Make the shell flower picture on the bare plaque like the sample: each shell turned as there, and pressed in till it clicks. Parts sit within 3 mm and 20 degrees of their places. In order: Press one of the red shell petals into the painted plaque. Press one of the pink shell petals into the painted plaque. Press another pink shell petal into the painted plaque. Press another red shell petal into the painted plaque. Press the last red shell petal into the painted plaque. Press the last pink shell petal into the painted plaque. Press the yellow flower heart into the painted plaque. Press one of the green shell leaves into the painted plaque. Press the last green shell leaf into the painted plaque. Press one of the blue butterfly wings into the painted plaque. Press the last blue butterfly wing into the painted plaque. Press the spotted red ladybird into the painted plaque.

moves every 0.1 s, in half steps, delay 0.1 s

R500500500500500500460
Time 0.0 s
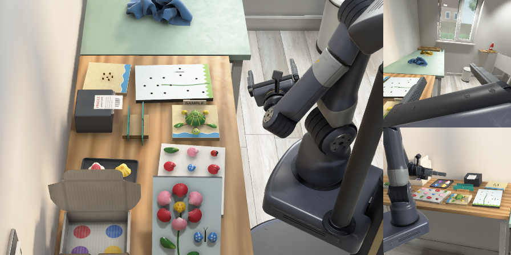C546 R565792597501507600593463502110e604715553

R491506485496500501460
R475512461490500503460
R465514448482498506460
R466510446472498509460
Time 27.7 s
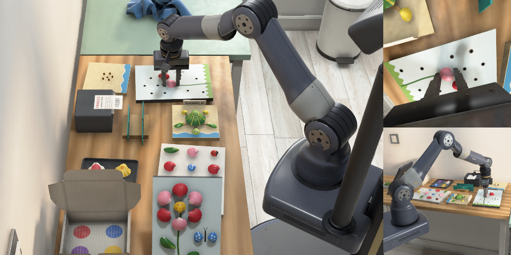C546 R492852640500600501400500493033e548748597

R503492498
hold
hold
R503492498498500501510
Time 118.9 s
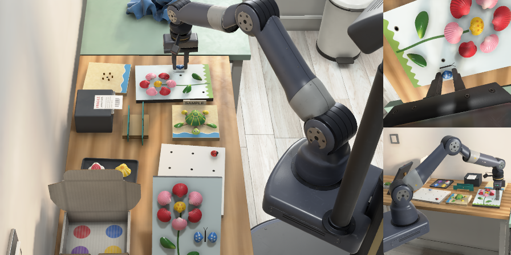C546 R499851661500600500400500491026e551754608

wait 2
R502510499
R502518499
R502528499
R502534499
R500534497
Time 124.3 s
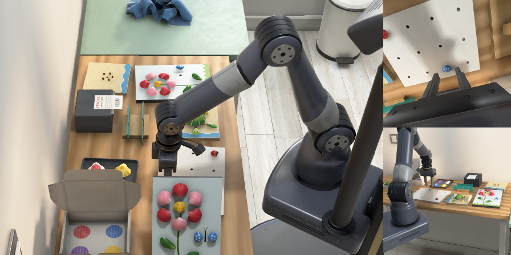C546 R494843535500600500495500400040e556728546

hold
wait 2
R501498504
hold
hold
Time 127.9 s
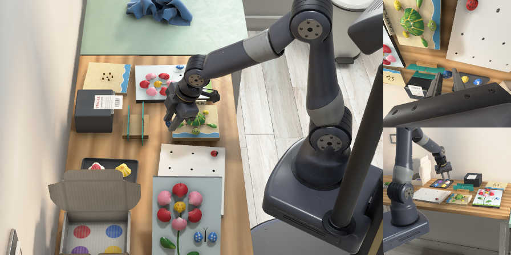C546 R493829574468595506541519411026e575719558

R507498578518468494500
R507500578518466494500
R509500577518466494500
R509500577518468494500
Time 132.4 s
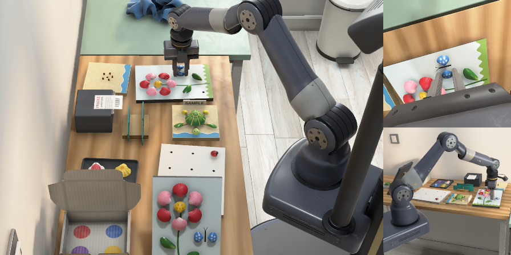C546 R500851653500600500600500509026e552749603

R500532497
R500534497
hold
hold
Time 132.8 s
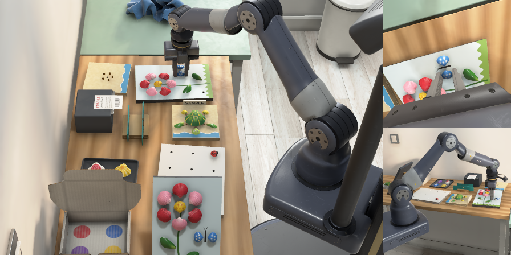C546 R500852653500600501600500509026e552750603

hold
R500512497
R500496497
R500492497
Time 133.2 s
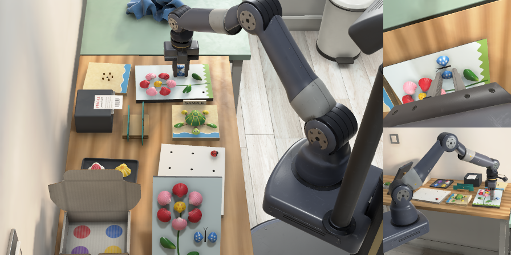C546 R500852653500600501600500509026e552750603

hold
hold
R500492497498500501510
R500492497498500501507
hold
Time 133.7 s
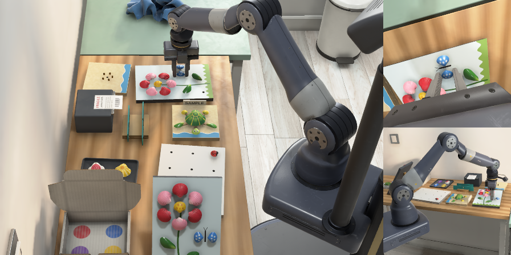C546 R499852653500600500600500509033e552749603

hold
hold
hold
R502472499
R504444495503500500503
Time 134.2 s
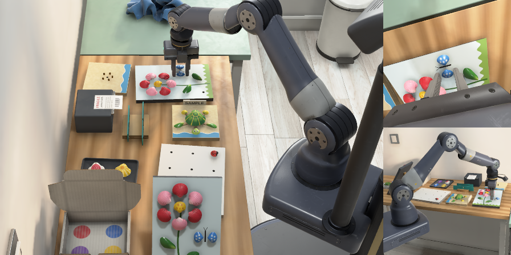C546 R499851653500600499600500509033e552749603

R507430477510500510500
R509430455516500518500
R514438436520502523500
R517452421521504524500
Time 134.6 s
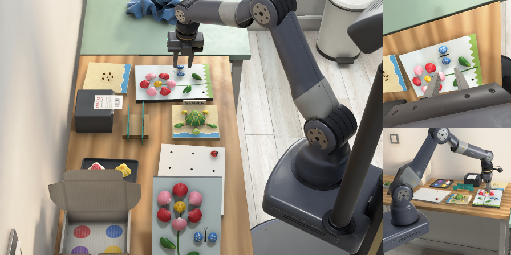C546 R501836646491599508599509509036e559738595

R520468414517504525500
R522478407513504523500
R527486404504504515500
R529490400496502505500
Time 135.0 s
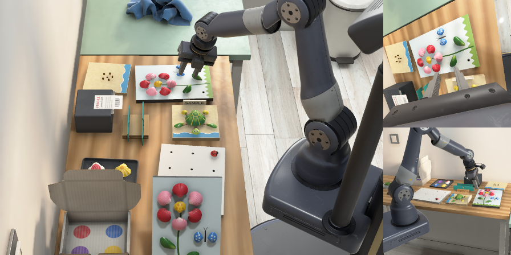C546 R506830627474594520597525507036e573723577

R529496400493502500500
R527498401491504502500
R529498400491504502500
R529500400490504500500
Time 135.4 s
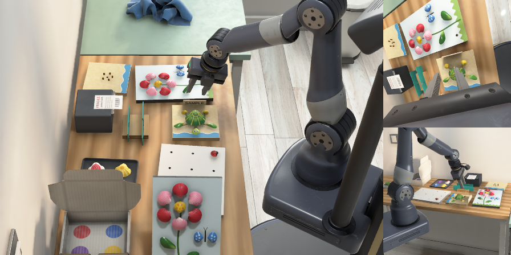C546 R513829605473595517596527503036e582718565

R529504400485504494500
R530508398483504488500
R533518399483504481500
R534528403483504475500
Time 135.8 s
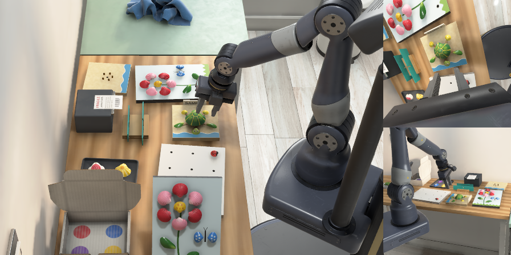C546 R521830583479597509598521498036e590716558

R528538418486502473500
R524546433489502476500
R516548455492500483500
R509540478497500492500
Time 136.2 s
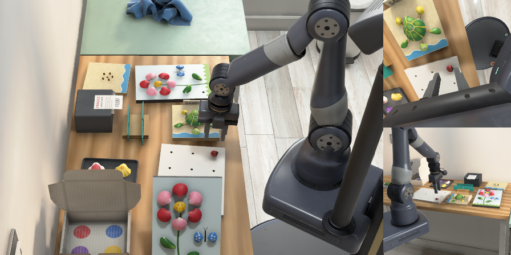C546 R527839567498600501600502495036e585717556

R504524492
R502508499499500498500
hold
hold
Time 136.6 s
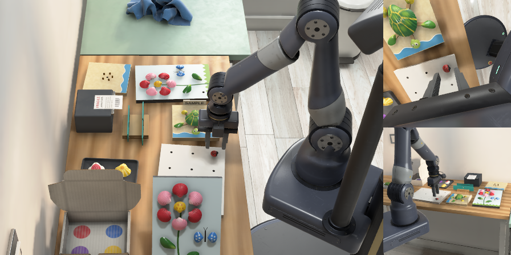C546 R528843565500600500600500495036e579718557

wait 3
R501500502
hold
R501500502
hold
hold
R500514500
R497530500
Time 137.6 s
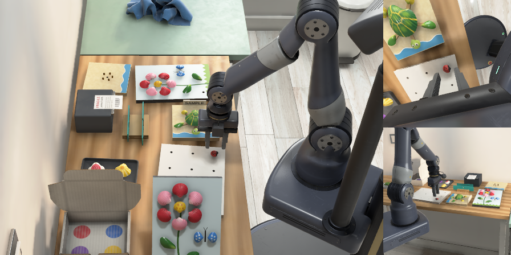C546 R528844565500600500600500495036e579718557

R498536501
R500530500
R503520500
R503510500
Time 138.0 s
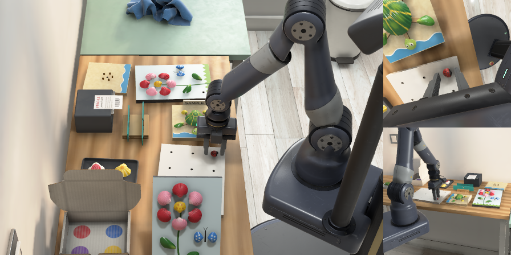C546 R527851565500600500600500495036e572720558

hold
R500500500
R500500500500500500475
hold
hold
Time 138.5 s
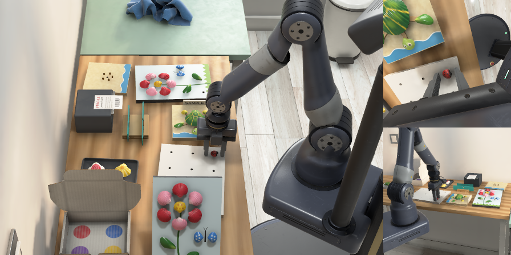C546 R527852565500600500600500495033e570721558

hold
hold
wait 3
R503484500
R501466502
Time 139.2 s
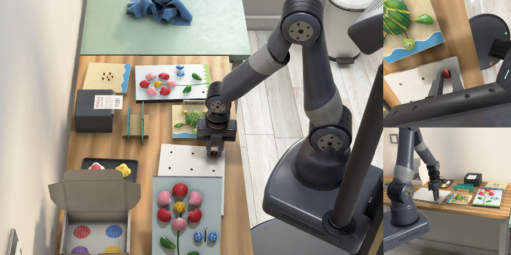C546 R527852565500600500600500495021e570721558

R500442507501506504500
R499428516500512507500
R498438527502522509500
R496458534501530512500
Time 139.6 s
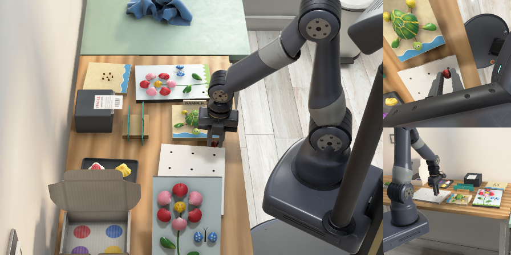C546 R527840567497600500600503491021e582717557

R494474535501534512500
R494482532501536512500
R495486529500536510500
R498488530500534510500
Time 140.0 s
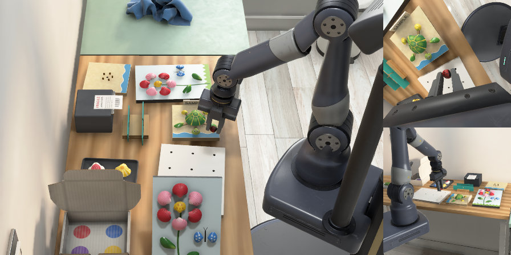C546 R525834574489599503594511466021e589716556

R496490528500534510500
R498494527499536508500
R496494528497536510500
R498494530499536511500
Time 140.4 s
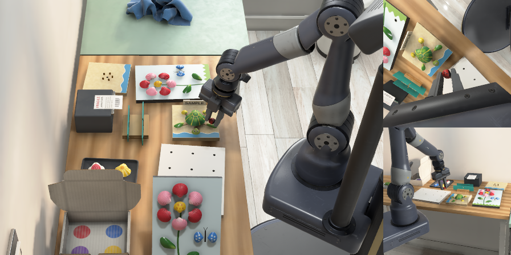C546 R524832580484599506580516443021e591716557

R496496528499534511500
R496496528499534511500
R498498530497536510500
R498498530497536510500
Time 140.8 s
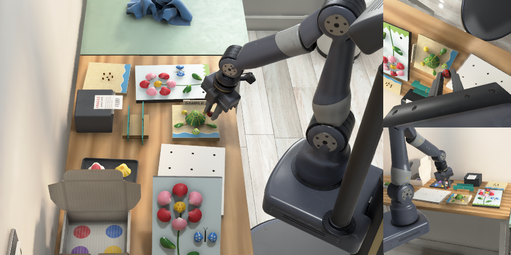C546 R523831586478597509560521423021e592716557

R496498528497534510500
R498498530495534509500
R498498530493536508500
R498498530495536506500
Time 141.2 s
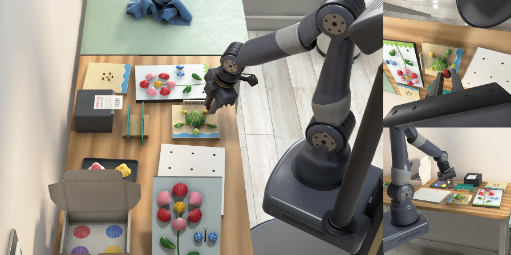C546 R522830592474596512536521409021e592716558

R499500528494536505500
R499500528492536506500
R499500528492536506500
R499500528494536505500
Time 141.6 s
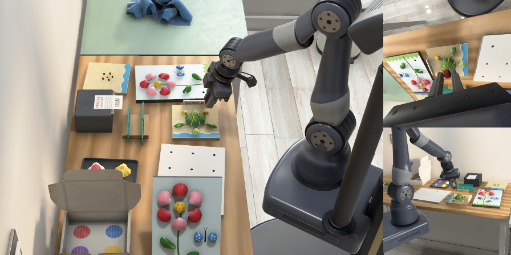C546 R521830598474595514509517402021e590716560

R499500528494534505500
R498500530492534506500
R499500528492536506500
R499500528494536505500
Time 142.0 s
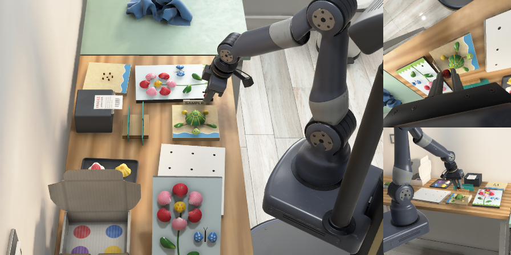C546 R520830605475595516482511402021e587717563

R499500528494536505500
R499500528492536503500
R501500527490534503500
R501502527488534501500
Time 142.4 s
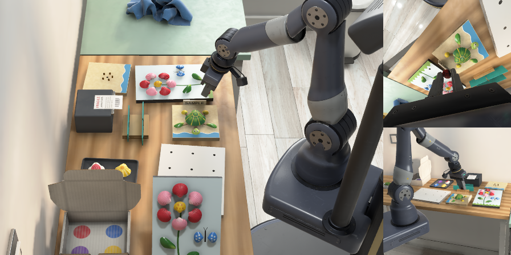C546 R520831611476596517455505411021e585718565

R500502526489536499500
R500502526490536497500
R500504526490534497500
R501504527489534499500
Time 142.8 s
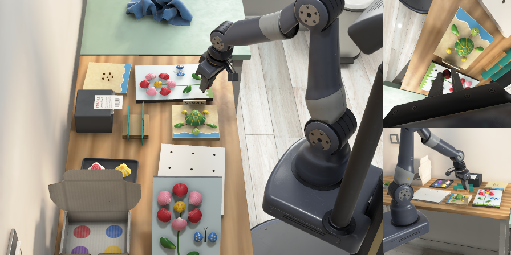C546 R519831616482597515433499426021e581719569

R502506526489536499500
R501506524490536497500
R501508524490534497500
R501510524492534499500
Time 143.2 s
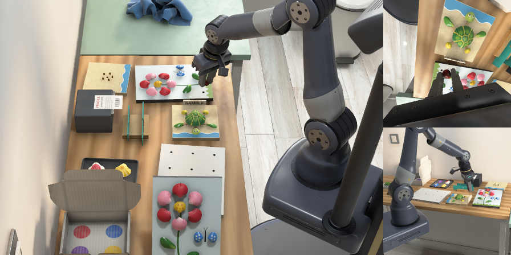C546 R519832622487599511415495447021e577721574

R501512527492536496500
R501516527491536495500
R500524530490534493500
R502532529488532491500
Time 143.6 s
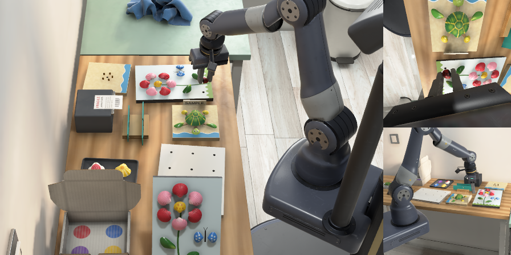C546 R519835628493600506404495472021e572725580

R501540522491524492500
R501542514495514494500
R500526507
R501506502
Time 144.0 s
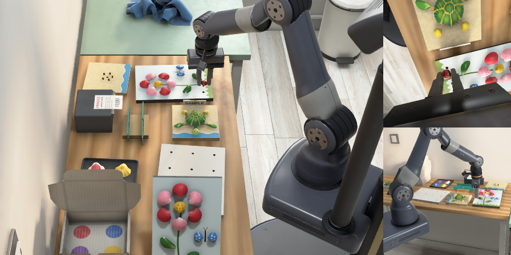C546 R519844633500600500400500490021e566731589

hold
hold
hold
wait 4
R504512499
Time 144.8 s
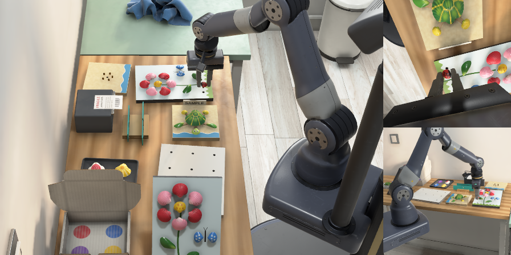C546 R519845633500600500400500490021e565731589

R504524499498502501500
R503524500
R503518500
R502516499
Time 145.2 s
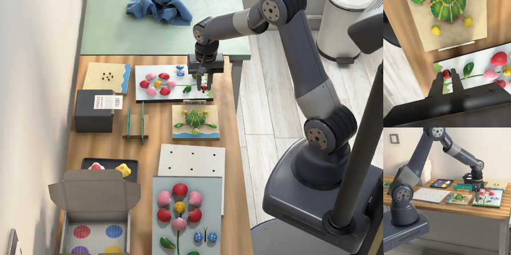C546 R519849633500600499400500491021e564733591

R502514499
R502510499
hold
hold
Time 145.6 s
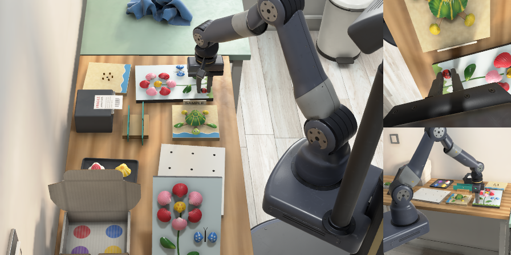C546 R519851633500600500400500491021e563734592

R502512499
R502520499
R503520498
R503520498
hold
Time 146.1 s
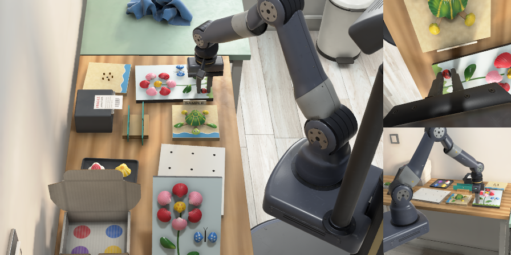C546 R519852633500600500400500491021e563734592

hold
R503508498
R503496498500500500500
R503494498
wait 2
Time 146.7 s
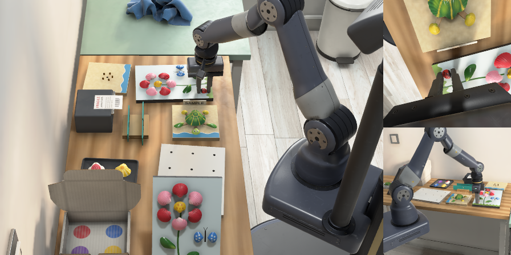C546 R519852633500600500400500491021e563734592

R503494498500500500510
R503494498500500500507
hold
hold
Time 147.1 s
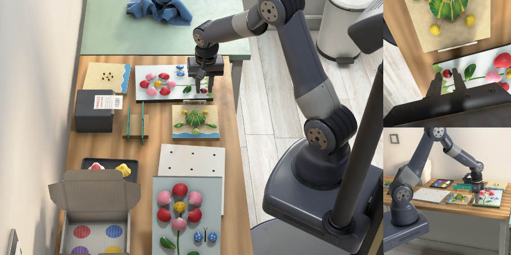C546 R519851633500600500400500491028e563734592

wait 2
R500472500
R498444501501500502540
R486428501505500506540
R472422499510500513540
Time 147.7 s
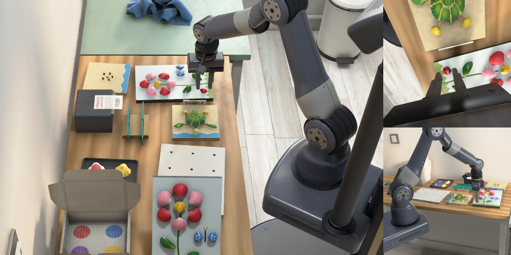C546 R519845633499600501400500491029e565731589

R459414499516500518532
R450408501520500523500
R448406502521500524500
R451412502520500523500
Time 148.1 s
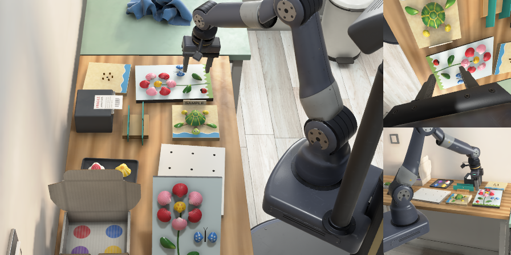C546 R510827633487598511401488491065e572724580

R472446499513500513500
R492482499
hold
hold
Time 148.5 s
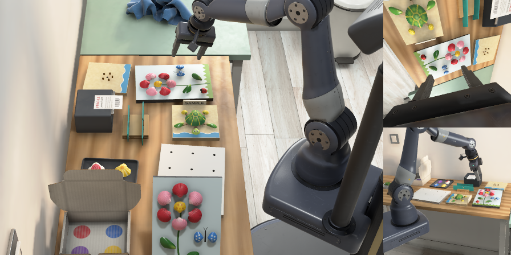C546 R503815633476595521403478489070e576721574

hold
hold
R501502502
hold
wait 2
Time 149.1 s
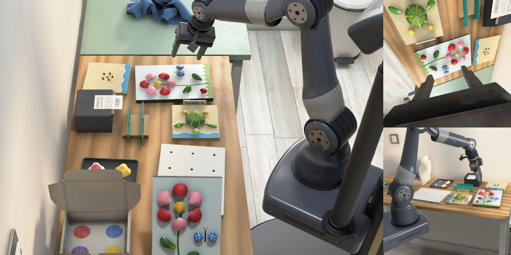C546 R503815633476595520403478489070e576722574

hold
hold
hold
hold
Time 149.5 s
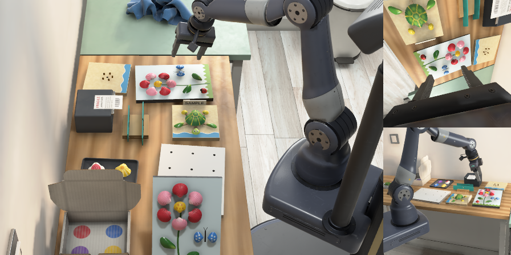C546 R503815633476595520403478489070e576722574

hold
hold
hold
hold
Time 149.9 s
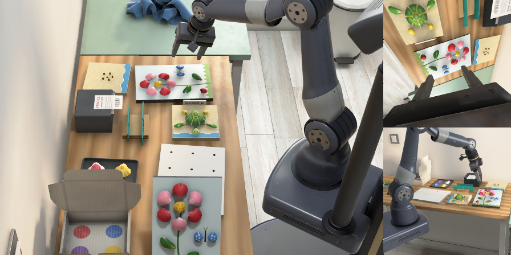C546 R503815633476595520403478489070e576722574

done
